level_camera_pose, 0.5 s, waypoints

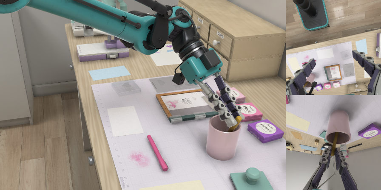R 210 415 613, 51 66 -55, 78 -9 62, 13. L -148 286 832, 0 100 0, -27 0 96, 116. Camera 1340, 1 51 86, 100 -1 0
R552604403551566445578491562013 L463572458500600500473500596116

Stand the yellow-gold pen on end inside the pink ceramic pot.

R553604404551567446578491562028
